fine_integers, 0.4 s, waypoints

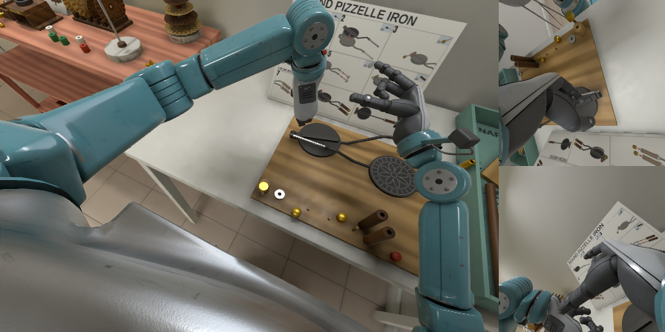R 561 -24 248, 19 97 14, 98 -20 4, 72, tips 15 -12 123, 15 105 124, 6 44 75. L 565 90 120, 62 10 -78, 65 49 58, 21, tips 15 -22 124, 15 -72 125, 6 -44 74. Base. Head 26 59. Camera 140 30 515, 46 23 -86, 45 -90 0
56065,-2404,24762,-12229,-10452,-14479,7188,1514,-1230,12299,1512,10539,12369,605,4377,7473,56463,9025,11999,12430,22343,5590,2122,1496,-2152,12423,1536,-7196,12528,604,-4352,7413,0,0,0,4612,10374

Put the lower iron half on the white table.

56080,-2405,24772,-12228,-10452,-14479,7188,1500,-1198,12309,1498,10565,12417,607,4375,7460,54283,7747,9284,17614,19472,2620,2031,1516,-2188,12430,1491,-7172,12557,599,-4352,7423,-2,-25,0,4612,10374
